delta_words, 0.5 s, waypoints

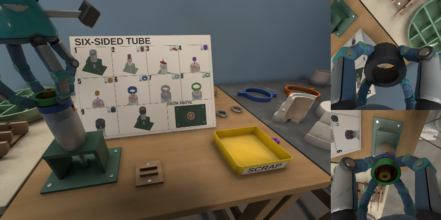R -187 95 202, 0 100 0, -44 0 -90, 44, tips 0 -29 123, 29 0 123, 0 29 123, -29 0 123. L -355 3 345, 0 100 0, -97 0 -25, 51, tips 0 31 122, 32 0 122, 0 -33 122, -32 0 122. Base. Head -16 32. Camera 295, 0 53 85, 100 0 0

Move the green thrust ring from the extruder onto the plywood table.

R right 6 up 38 away 1 close 15t500509497i486500494m500486496r514500494 L right 0 close 14t500465480i453500468m501547467r545500469 B500500500
